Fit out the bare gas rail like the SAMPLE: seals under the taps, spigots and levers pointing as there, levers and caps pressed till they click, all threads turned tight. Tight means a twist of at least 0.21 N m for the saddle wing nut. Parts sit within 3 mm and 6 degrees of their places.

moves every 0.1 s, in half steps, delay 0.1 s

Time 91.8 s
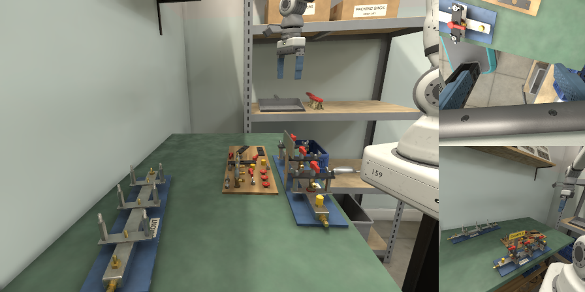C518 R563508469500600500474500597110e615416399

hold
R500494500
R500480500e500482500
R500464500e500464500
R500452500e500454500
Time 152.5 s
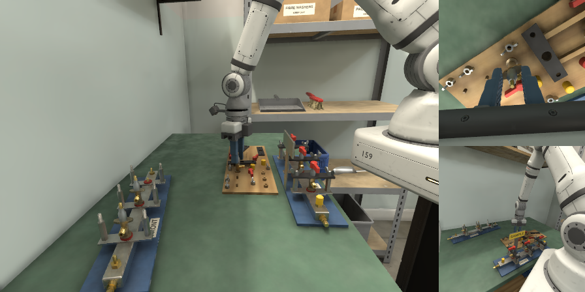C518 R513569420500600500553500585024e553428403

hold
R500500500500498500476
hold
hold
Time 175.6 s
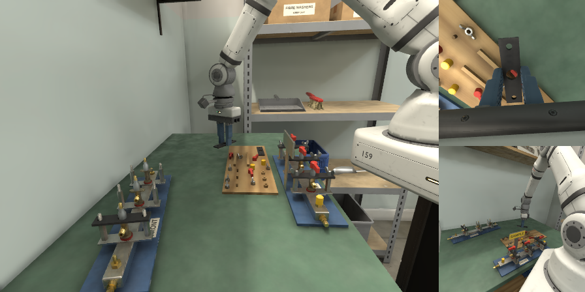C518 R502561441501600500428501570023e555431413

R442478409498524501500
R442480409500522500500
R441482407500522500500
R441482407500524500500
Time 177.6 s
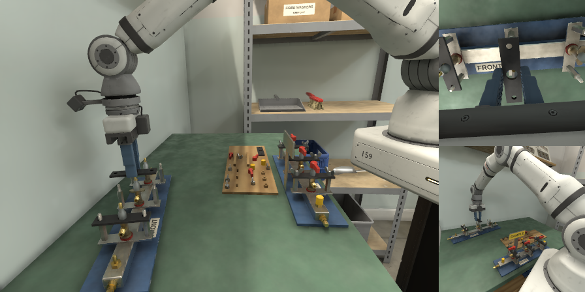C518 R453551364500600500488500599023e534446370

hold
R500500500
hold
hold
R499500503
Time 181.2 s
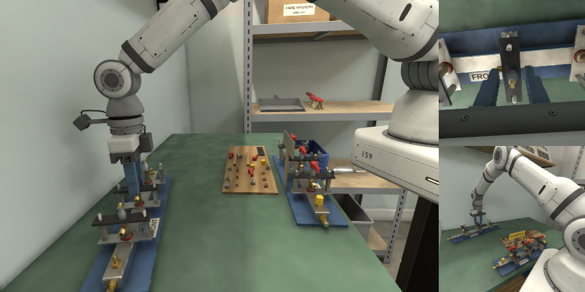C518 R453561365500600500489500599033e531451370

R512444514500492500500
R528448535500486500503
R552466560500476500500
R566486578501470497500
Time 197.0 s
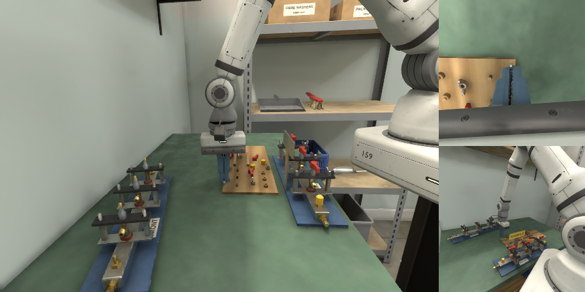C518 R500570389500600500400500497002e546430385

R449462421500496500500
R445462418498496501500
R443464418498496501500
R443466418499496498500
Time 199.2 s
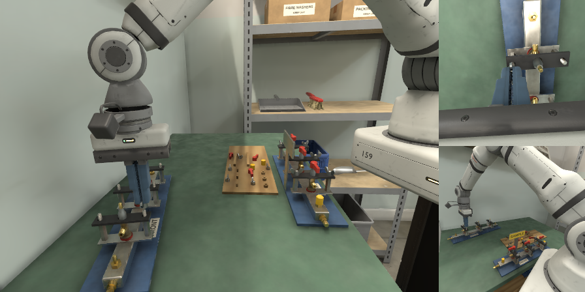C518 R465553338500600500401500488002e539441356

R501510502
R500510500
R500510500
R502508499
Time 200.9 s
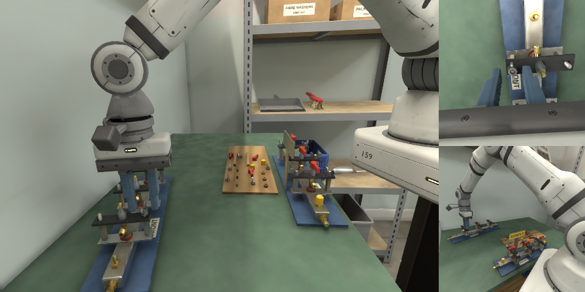C518 R466557339500600500401500488027e538443356

R525498525
R528500509
R532500491
R528500475
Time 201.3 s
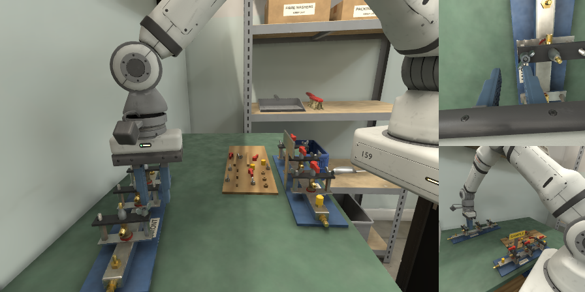C518 R470557343500600500401500489028e541439359

R517500465
R502500462
R490500462
R479500475
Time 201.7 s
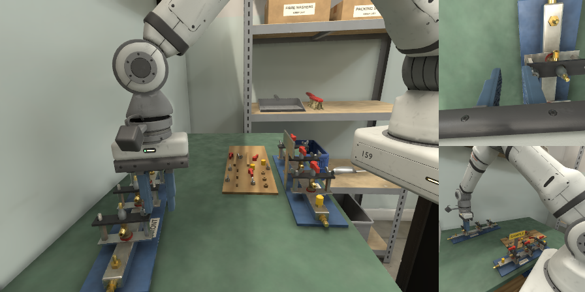C518 R473557336500600500401500489027e542438355

R473500492
R470500508
R471500523
R483500535
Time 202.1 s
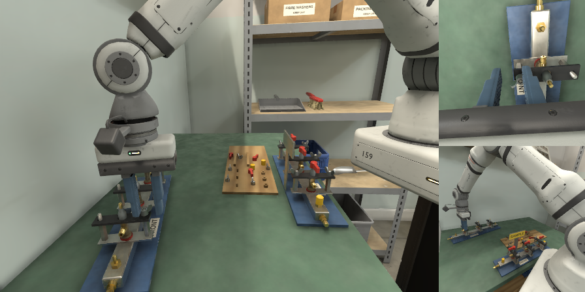C518 R468557335501600500401501488027e540442354

R497500540
R512500537501500502500
R523500524
R528500509
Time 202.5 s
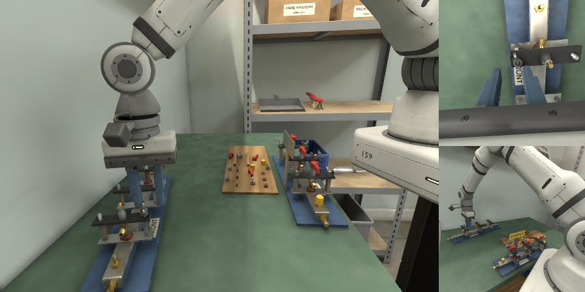C518 R468557342500600500401500488028e539441358

R531498494
R529500477
R519500464
R503500460
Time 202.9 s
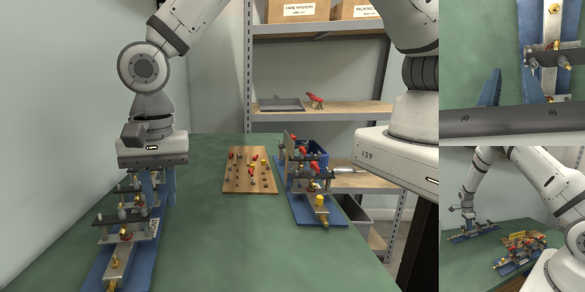C518 R473557341500600500401500489028e542438358

R490498462
R477498476
R471500493
R469500506
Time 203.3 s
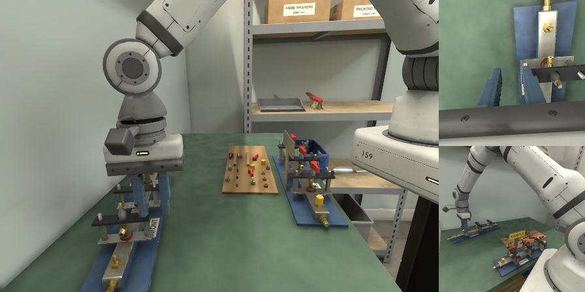C518 R470557334500600501401500489027e541440354

R473500522
R485500534
R498500542
R512500537
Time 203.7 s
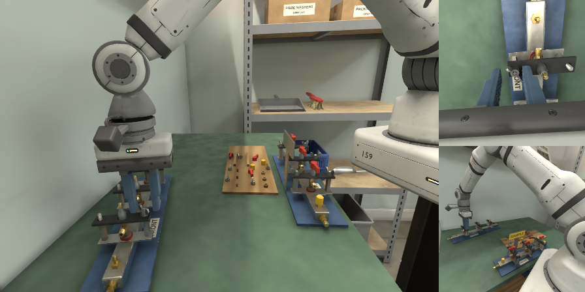C518 R466557339500600500401500488027e539442356

R523500524
R529500507
R532500491
R529500477
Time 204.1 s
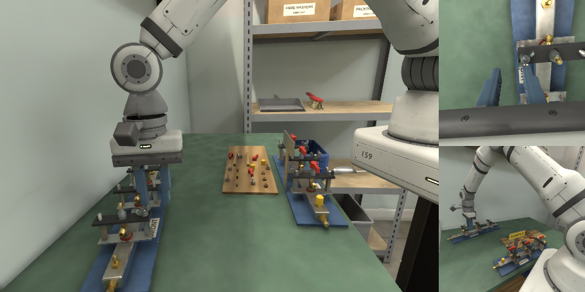C518 R470557343500600500401500488028e541439359

R517500465
R502500462
R490498462
R477498476
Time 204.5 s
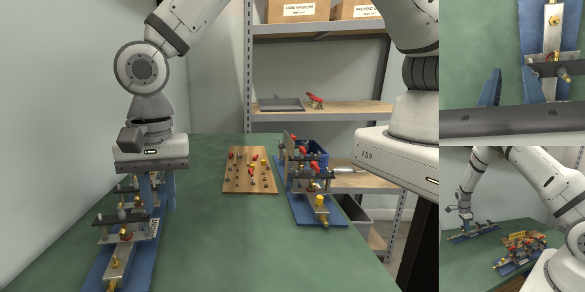C518 R473557336500600500401500488027e542438355

R470500492
R469500506
R473500522
R485500534
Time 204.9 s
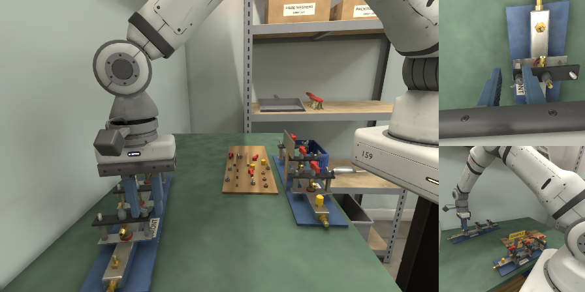C518 R467557335500600500401500488027e540442354

R498500542
R512500537
R523500524
R529500507
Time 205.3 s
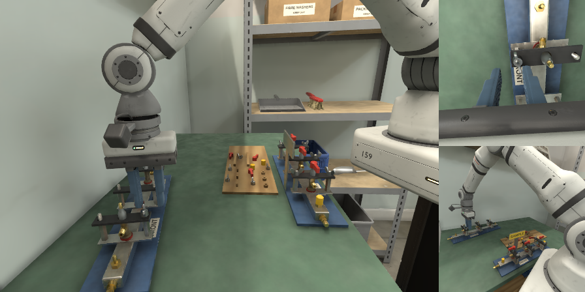C518 R468557342500600500401500488028e539441358

R530500492
R529500477
R517500465
R504500461
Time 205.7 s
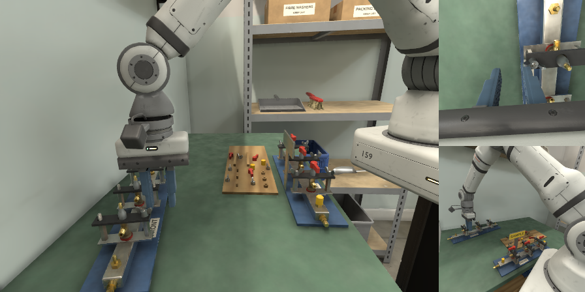C518 R472557341499600500401499489028e542438357

R492498461
R479498475
R470500492
R469500506
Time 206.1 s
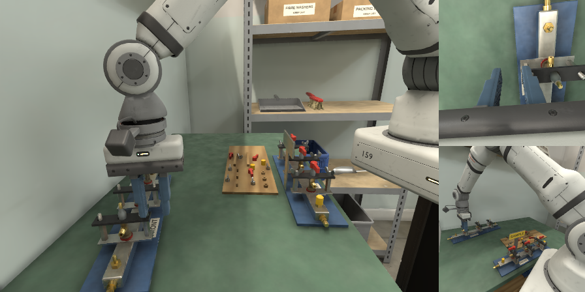C518 R471557335500600501401501489026e541440354

R473500522
R482500526
R492500518
hold
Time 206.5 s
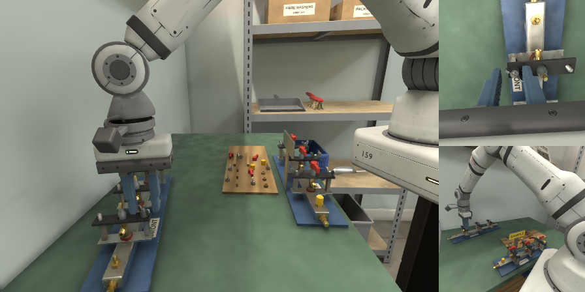C518 R466557338500600500401500488027e539443356

hold
R498506501500500500497
R494510501
R496510500
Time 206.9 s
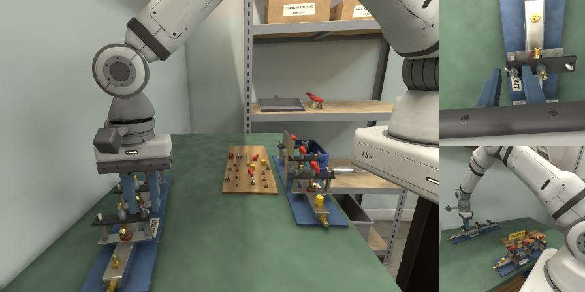C518 R465558338500600500401500488025e538443356

R498506501
hold
hold
R502500499500500500476
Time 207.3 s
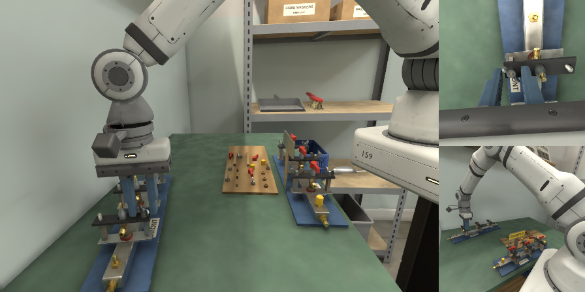C518 R465559339500600500401500488024e537444356

R502500499
hold
hold
R500500500500506500500
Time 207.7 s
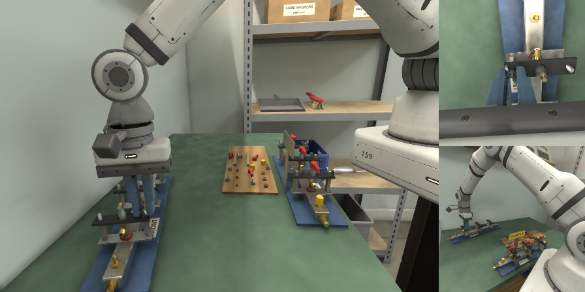C518 R465559338500600500401500488012e537444356

R500500500500538500500
R500500500500572500500
R500500500500586500500
R498500501501586502500
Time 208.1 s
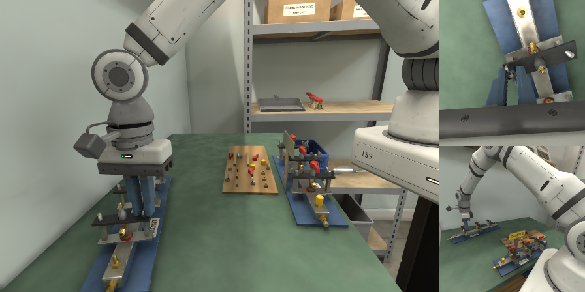C518 R465559338500600500403500523012e537444356

R498500501501576502500
R498500501500564500500
R498500501500546500500
R498500501501530502500
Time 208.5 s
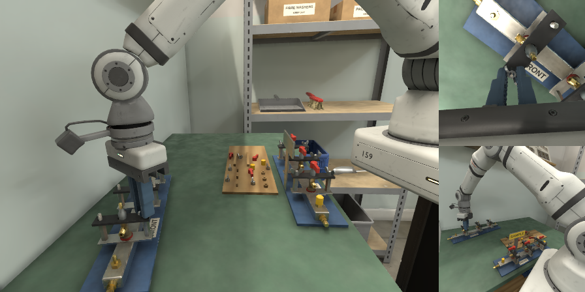C518 R465559338501600500426501568012e537444356

R498500501501516502500
hold
hold
R498500501501502502510
hold
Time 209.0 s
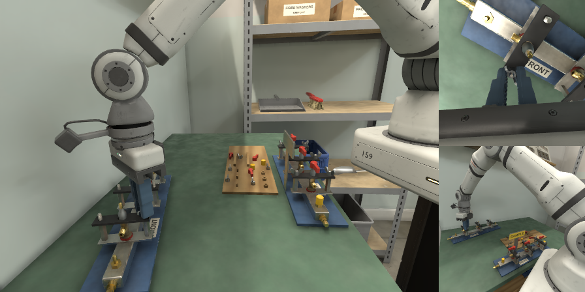C518 R465559338501600500433501574012e537444356

hold
hold
R500498500
R500484500
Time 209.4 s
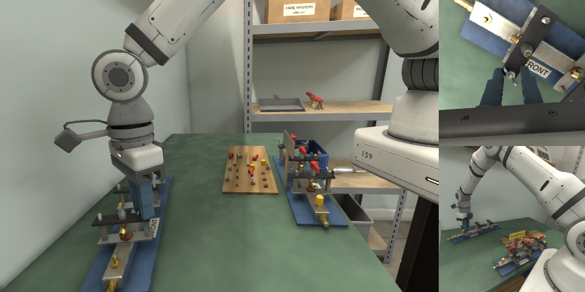C518 R465559338500600500433500574022e537444356

R502472503500500500493
R516470525500492500500
R531480551500484500500
R544492574500478500500
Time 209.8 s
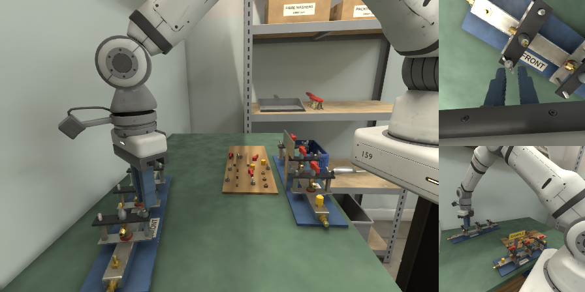C518 R467555342500600500430500572015e540441357

R550500585500476500500
R552506590500474500500
R554508589500474500500
R554510589502474499500
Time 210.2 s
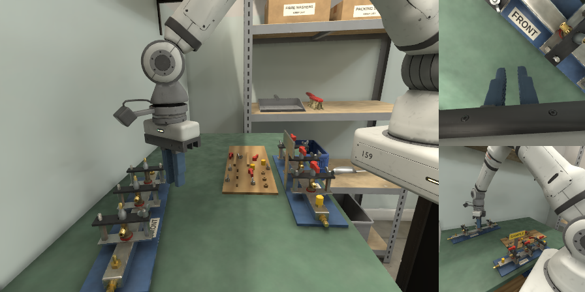C518 R478555360500600500419500558015e545433366

R552512590502474499500
R552514590499474498500
R551514588499474498500
R551516588502474499500
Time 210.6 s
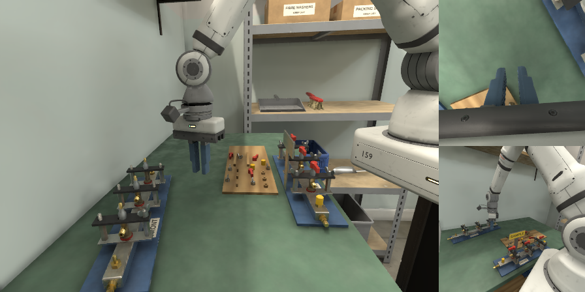C518 R489558379500600499409500541015e548428376

R552518585502474499500
R547520577500476500500
R539518565500480500500
R530518550502484499500
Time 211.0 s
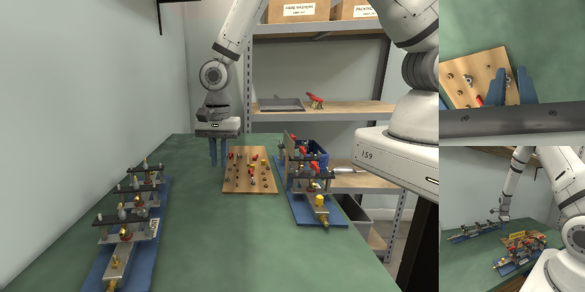C518 R499562396500600499403500524015e551426387

R521516538502488499500
R515514526500492500500
R509510516500496500500
R504508507
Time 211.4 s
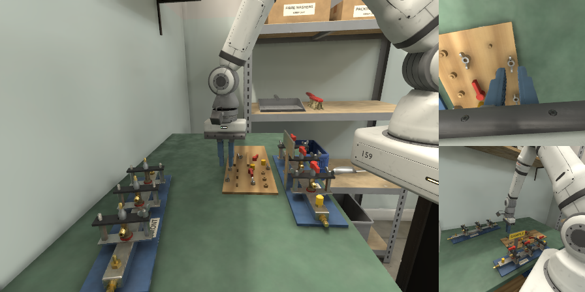C518 R504565404500600499401500516015e551427392

R501504502501498502500
R500502500
hold
hold
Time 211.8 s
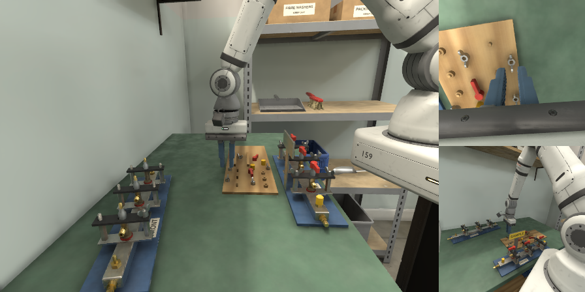C518 R504566404499600500401499515015e551427393

hold
R500506500
R502514499
R500522500
R501526502
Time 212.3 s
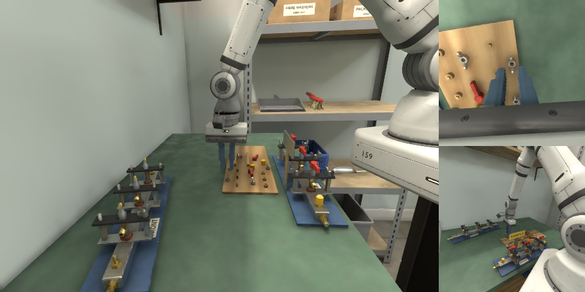C518 R504568404500600500401500515015e550428393

R501526502
R500524500
R500518500
R500512500
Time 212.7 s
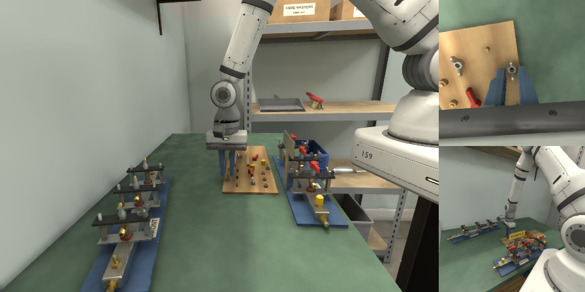C518 R504574404500600500401500515015e546432394

R500506500
R500504500
hold
R500500500501500497485
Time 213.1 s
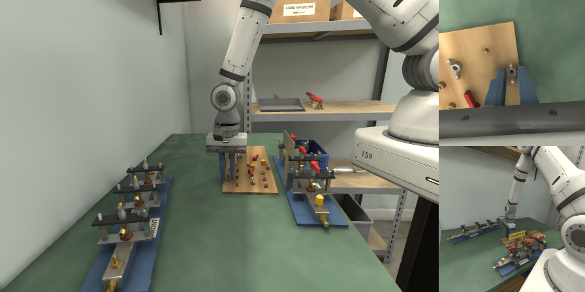C518 R504575404500600500401500515015e545433394

hold
R500500500500500500500
hold
hold
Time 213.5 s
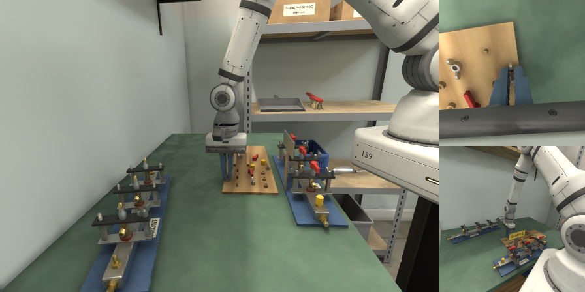C518 R504575404500600500401500515003e545433394

hold
hold
hold
R498484497
R492470490500498500500
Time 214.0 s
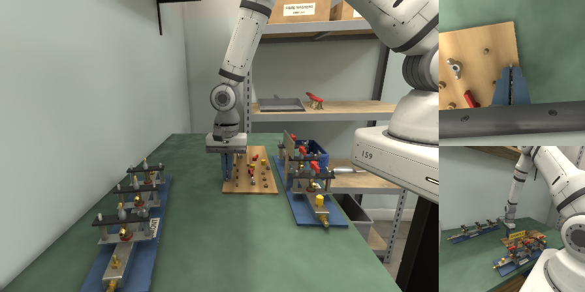C518 R504575404500600500401500515002e545433394

R479460475500496500500
R465458458500494500500
R451458440500492500500
R439462428500492500500
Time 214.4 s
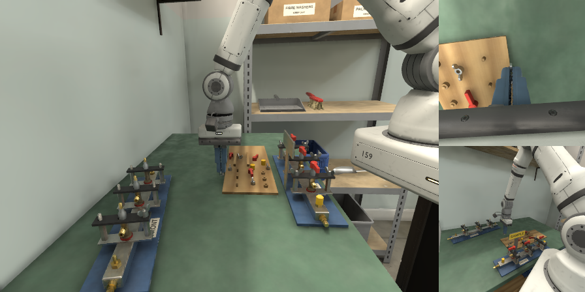C518 R498566398500600500401500512002e548429390

R434466422500492500500
R434470422500492500500
R434472422498490501500
R434474422498490501500
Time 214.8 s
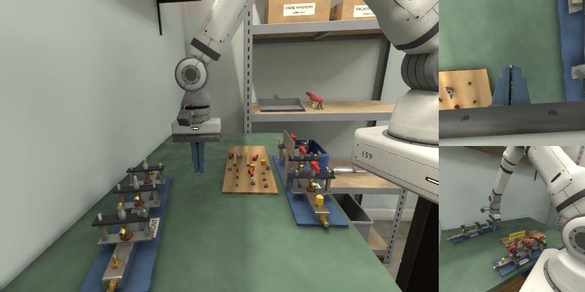C518 R484559381500600501400500505002e546430380

R433478421498492501500
R432480419500492500500
R432480419500492500500
R433482421500492500500
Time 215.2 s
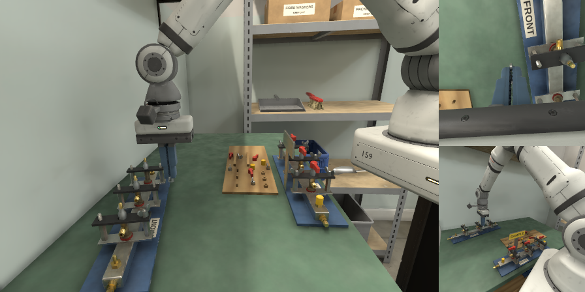C518 R470554364501600501400501499002e542435371

R433484421498492501500
R433488421498490501500
R439492428498492501500
R447494438498494501500
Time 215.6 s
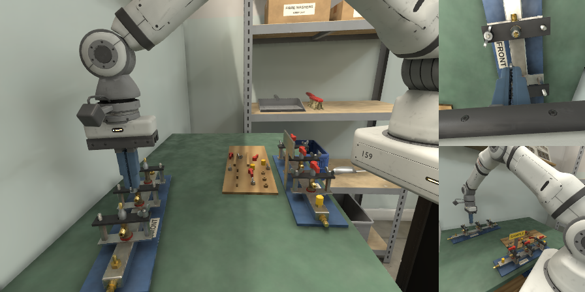C518 R456551347501600500400501492002e536445362

R459498452500496500500
R468502463501496502500
R479504475
R487504484498498501500
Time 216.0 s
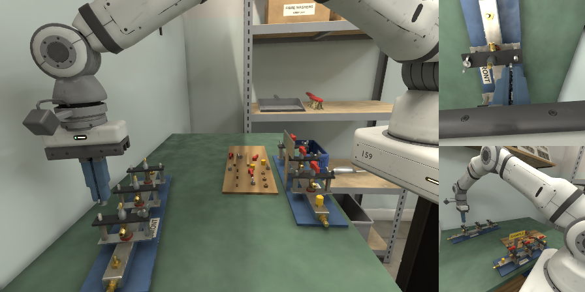C518 R447551338500600500401500489002e531455356

R494504494
R496504497
hold
hold
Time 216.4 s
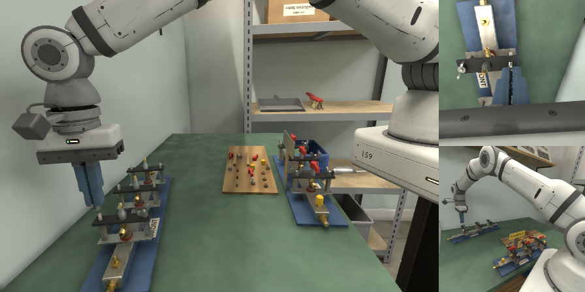C518 R446552336500600500401500488002e530458355

hold
R503502501
R503504501
R502506499
R502506499
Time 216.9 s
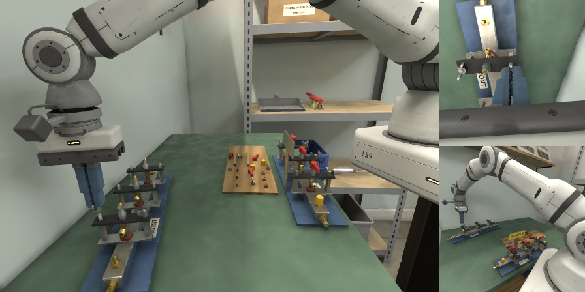C518 R446553336500600500401500488002e530458355

R502508499
R503508501
R501510502
R500510500
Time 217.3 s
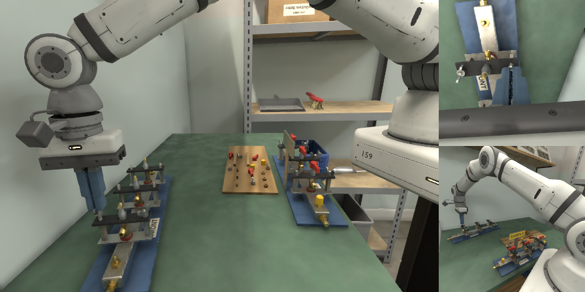C518 R446555336500600500401500488002e530458355

R500510500
R500508500
hold
R500504500
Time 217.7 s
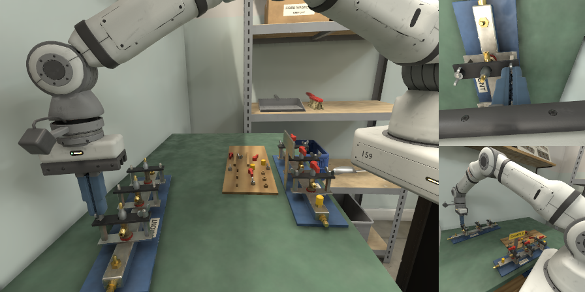C518 R446557336500600500401500488002e529459355

hold
hold
R500500500
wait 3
R500500500500500500525
hold
hold
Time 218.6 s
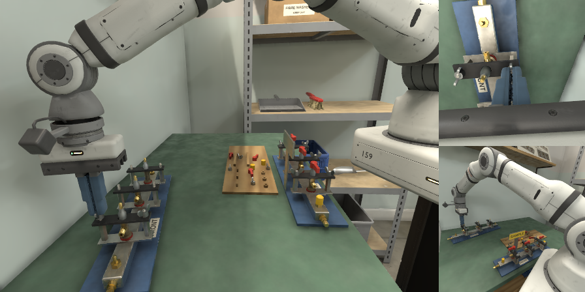C518 R446557336500600500401500488005e529459355

hold
hold
hold
R497500495
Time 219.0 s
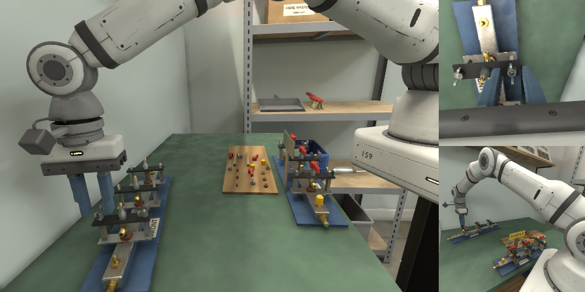C518 R446557336500600500401500488027e529459355

R490500478
R482500469
R476502474
R474500490
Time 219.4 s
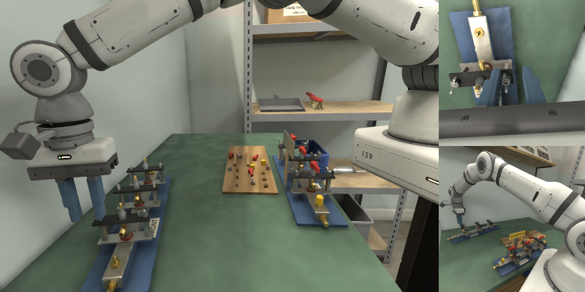C518 R444557332500600500401500488028e528463353

R471500505501500502500
R472500520
R482500533
R495500540
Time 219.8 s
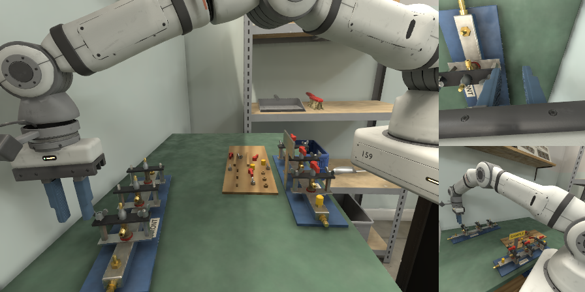C518 R439557333500600500401501488028e525471353

R508500539
R520498528
R529498511
R530498497
